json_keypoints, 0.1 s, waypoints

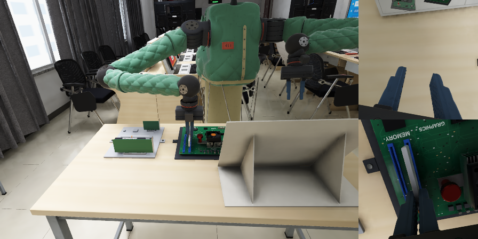R 635 -298 869, 0 -1 -100, 11 99 -1, 5. L 619 133 1006, 39 -8 -92, -38 -92 -8, 34. Base. Camera 1452 -335 1325, -90 -1 -43, 2 100 -5
{"right": {"points": [635.6, -297.1, 989.1, 633.7, -310.2, 869.2, 636.5, -285.6, 869.1]}, "left": {"points": [572.5, 142.3, 1115.9, 608.9, 108.2, 1003.4, 629.4, 158.3, 1008.0]}, "base": [0.0, 0.0, 0.000]}

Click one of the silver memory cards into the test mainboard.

{"right": {"points": [634.5, -297.1, 979.1, 633.9, -307.8, 859.2, 636.3, -287.9, 859.1]}, "left": {"points": [572.8, 143.0, 1117.0, 607.7, 108.7, 1004.1, 628.9, 158.6, 1008.6]}, "base": [0.0, 0.0, -0.001]}
